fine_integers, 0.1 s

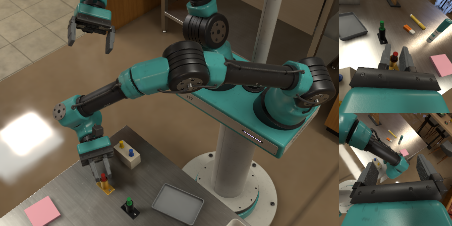R 493 -260 344, 69 61 -39, 72 -55 42, 94. L 660 -81 65, 45 86 -26, 89 -46 0, 24. Camera 1006 461 1043, -50 -43 -75, -65 76 1
49345,-25977,34388,-20714,-14107,-16466,9400,66001,-8131,6482,-17901,-10912,-13691,2418

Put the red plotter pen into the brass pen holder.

49346,-25974,34390,-20713,-14108,-16466,9400,65870,-8304,7151,-17917,-10930,-13683,2418
